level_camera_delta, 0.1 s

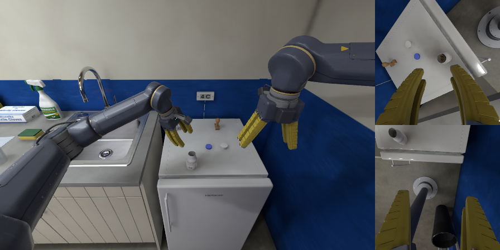R 235 325 363, 0 100 0, 100 0 -5, 110. L -16 460 561, 39 91 13, -46 31 -83, 59. Camera 652, 0 57 82, 100 0 0

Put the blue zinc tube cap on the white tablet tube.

R500500500500500500500 L535521535494478487499
